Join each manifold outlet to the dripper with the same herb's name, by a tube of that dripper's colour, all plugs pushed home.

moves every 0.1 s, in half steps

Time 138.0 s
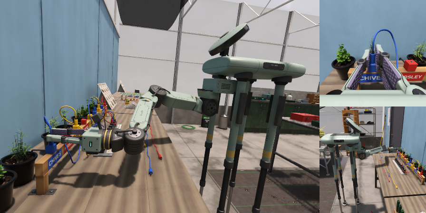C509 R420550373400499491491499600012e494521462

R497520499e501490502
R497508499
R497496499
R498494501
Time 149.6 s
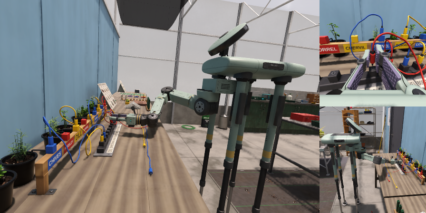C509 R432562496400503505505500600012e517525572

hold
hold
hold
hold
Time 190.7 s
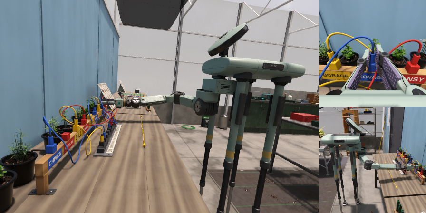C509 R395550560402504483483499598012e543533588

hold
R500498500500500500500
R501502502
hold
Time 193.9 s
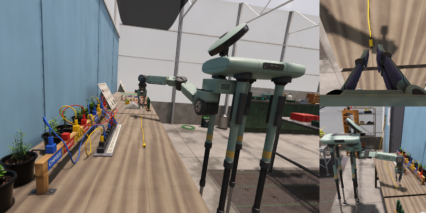C509 R462561619500600497400500494019e543503581

R512572515511486502500
R502542506
R500516500503498501500
R500500500
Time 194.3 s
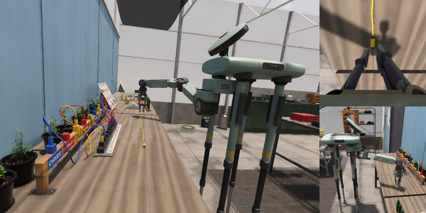C509 R464570621499600503401500487019e547505583

hold
R501504496
R504532475
R505560456497500499500
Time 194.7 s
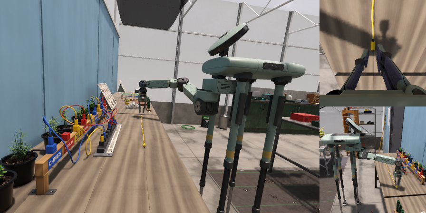C509 R464574618499600503401500487019e548505584

R506560464
R503540484
R502520499
R500512500
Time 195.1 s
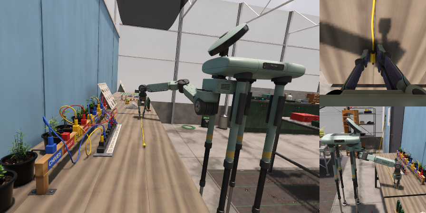C509 R465582615500600502401500487019e550507585

R498506501
hold
R500500500
R500500500500500500481
hold
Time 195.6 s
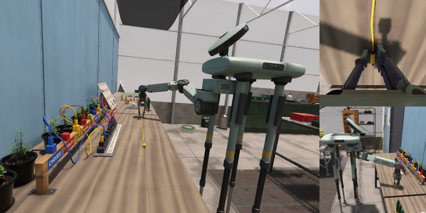C509 R464583615500600502401500487019e549508585

R500500500
hold
hold
hold
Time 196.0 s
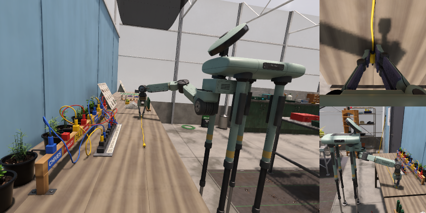C509 R464583615500600502401500487013e549508585

hold
hold
hold
hold
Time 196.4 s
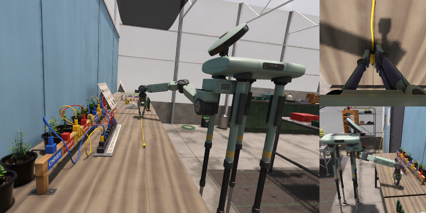C509 R464583615500600502401500487012e549508585

R499474498500502500500
R499446492496504499500
R497414474485514499500
R496406455473522497500
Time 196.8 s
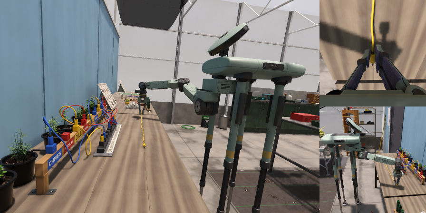C509 R464573612500600498400500491012e549504584

R493410434463526498500e490498497
R491424422457528499500e496510501
R490440414454530502500
R488448407453530504500
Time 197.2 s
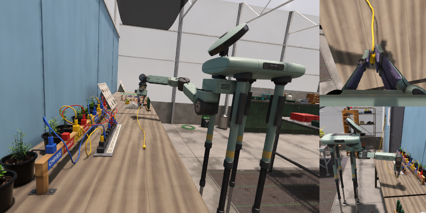C509 R462558600497597475400500508012e549504584

R489456404453526506500
R487460400452524509500
R486462390451524511500
R486464384452524513500e554528521
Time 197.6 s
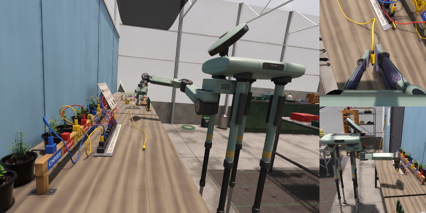C509 R459549580485584447404500527012e556508587

R484466380452524515500e558530519
R484466374451524518500e558538519
R484468372454522519500e554548519
R483470370456522520500e548554517
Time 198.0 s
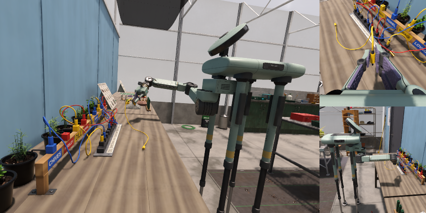C509 R455541552464557426410500544012e567514590

R482474368461520521500e533558514
R482478368463520522500e523558511
R482480368466520523500e509552507
R483482370470520522500
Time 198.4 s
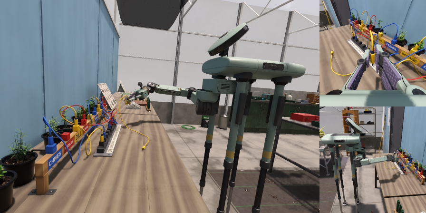C509 R451536526446531422417500556012e572524592

R483486364471520521500
R484490368475520520500
R482496368480522516500
R481502366484524514500
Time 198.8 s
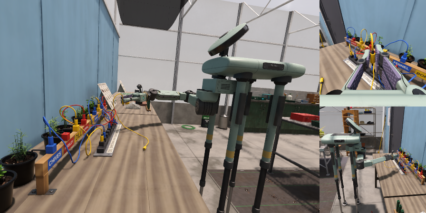C509 R446534499433510427426500567012e564528592

R481514364488526513500e390454472
R481526371491528510500
R480548380496530506500
R478566391499530503500
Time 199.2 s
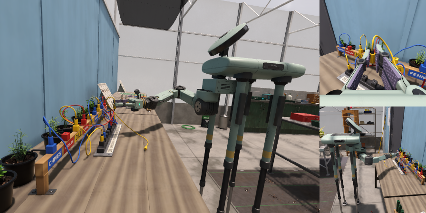C509 R441539473420500440440500580012e538520584

R479590412502528499500
R480604439503522497500
R486596467503514497500
R492572484
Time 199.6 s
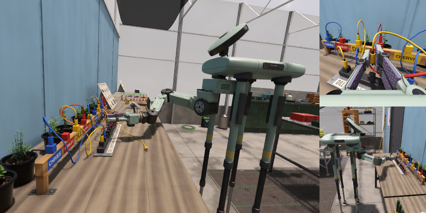C509 R437557460412502453453500588012e516529571

R495542493
hold
hold
hold
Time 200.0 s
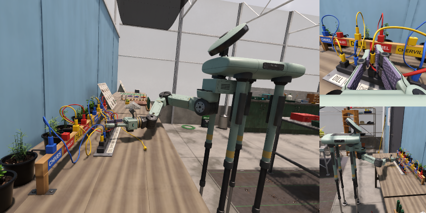C509 R436563459411502454454500589012e514534570

hold
hold
hold
hold
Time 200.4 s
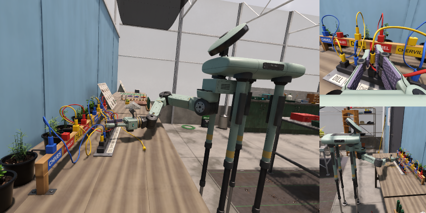C509 R436563459411502454453500589012e514534570

hold
hold
hold
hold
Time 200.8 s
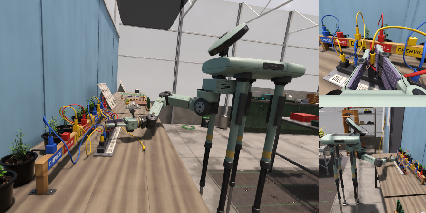C509 R436563459411502454453500589012e514534570

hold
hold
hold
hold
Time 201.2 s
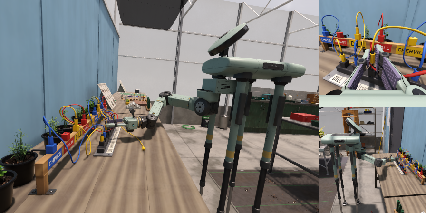C509 R436563459411502454453500589012e514534570

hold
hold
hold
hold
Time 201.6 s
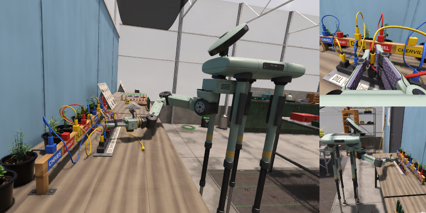C509 R436563459411502454453500589012e514534570

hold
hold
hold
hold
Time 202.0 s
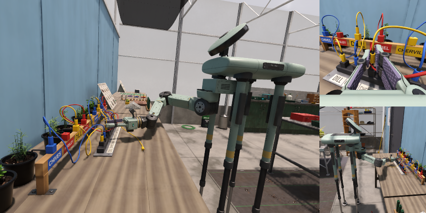C509 R436563459411502454453500589012e514534570

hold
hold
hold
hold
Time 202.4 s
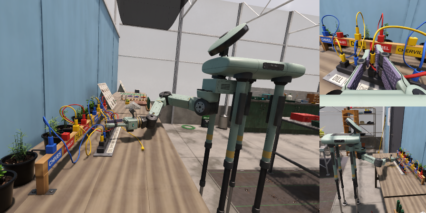C509 R436563459411502454453500589012e514534570

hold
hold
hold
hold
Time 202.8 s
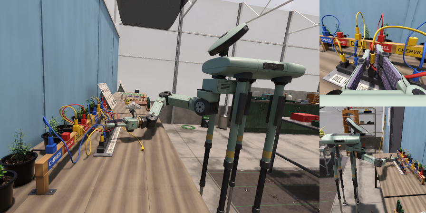C509 R436563459411502454453500589012e514534570

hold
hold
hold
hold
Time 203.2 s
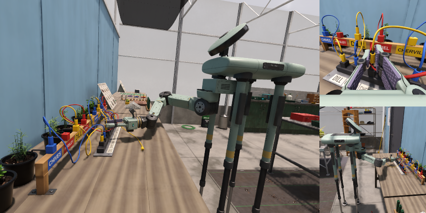C509 R436563459411502454453500589012e514534570

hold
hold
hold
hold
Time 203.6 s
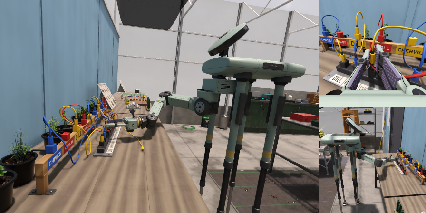C509 R436563459411502454453500589012e514534570

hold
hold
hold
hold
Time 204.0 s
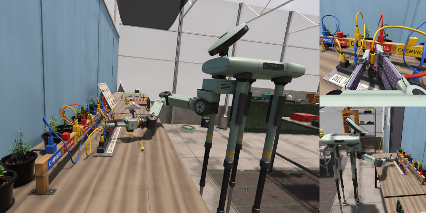C509 R436563459411502454453500589012e514534570

R495502504502500499500
R490504508504500499500
R488506509
R489508506
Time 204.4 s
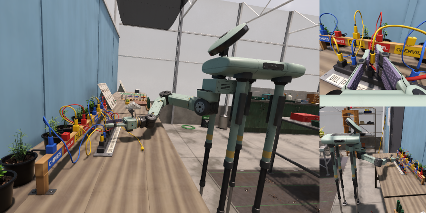C509 R435563460411503454454499589012e514532570

R494510502
R498508501
hold
R500502500
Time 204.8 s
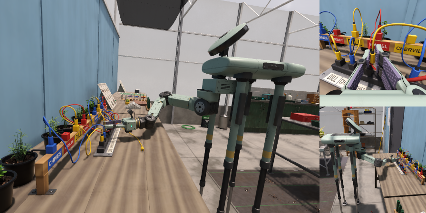C509 R434565460412504454453499589012e514534571

hold
hold
hold
hold
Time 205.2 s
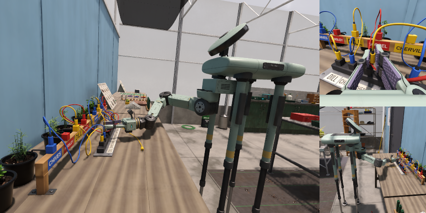C509 R434565460412504454454499589012e514534571

hold
hold
hold
hold
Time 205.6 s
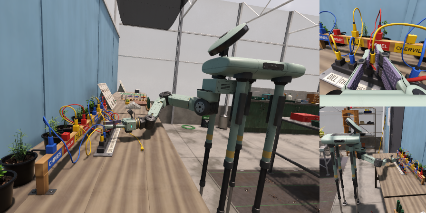C509 R434565460412504454453499589012e514534571

hold
R500488506501500502500
R498476511501500504500
R498462511
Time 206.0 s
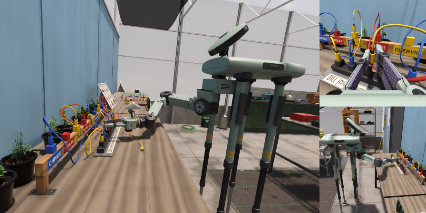C509 R434563462411503454454498589012e515532571

R502456506
R508452497
R510462488
R510480480
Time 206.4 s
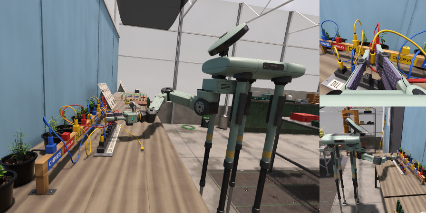C509 R435555462411503454454497589012e516525572

R510502480
R507524485
R504538494
R501542502
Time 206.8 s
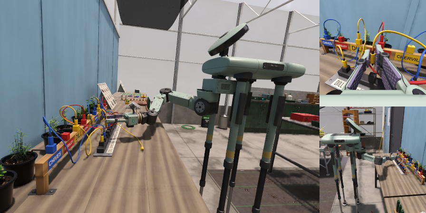C509 R436556458411502454454497589012e514528570

R499536504
R499522503
hold
hold
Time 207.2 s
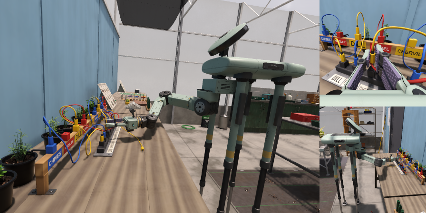C509 R436562459411502454454497589012e514532570

R500500500
R500496500
R499478503
R497456503499500498500
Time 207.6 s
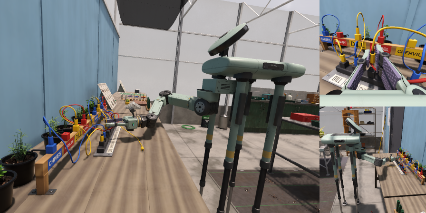C509 R436562459411502454454497589012e514531570

R496436506
R496424508e515426501
R498434507
R499452504
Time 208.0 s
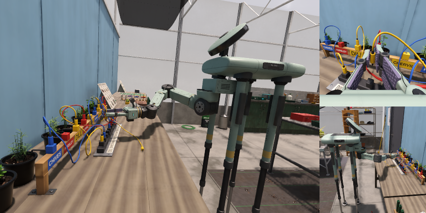C509 R436547460412503454453498588012e517518571

R497478503
R498492501
hold
hold
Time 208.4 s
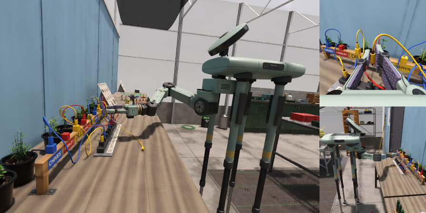C509 R435544461411503454454498589012e518516571

hold
hold
hold
hold
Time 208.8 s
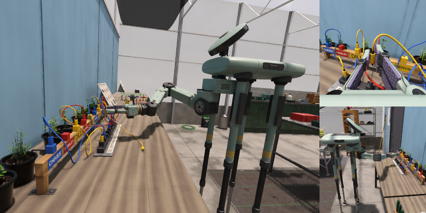C509 R435544461411503454454498589012e518516571

hold
hold
hold
hold
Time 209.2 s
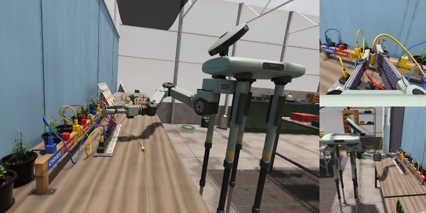C509 R435544461411503454454498589012e518516571

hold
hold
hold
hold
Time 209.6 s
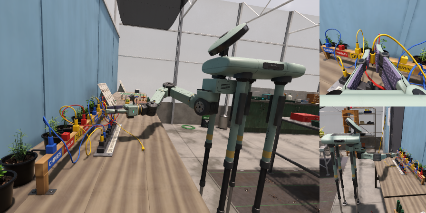C509 R435544461411503454454498589012e518516571

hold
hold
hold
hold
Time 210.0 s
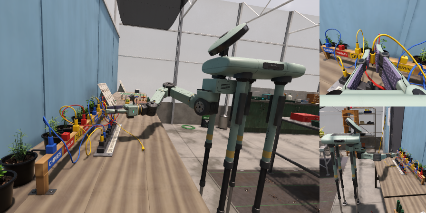C509 R435544461411503454454498589012e518516571

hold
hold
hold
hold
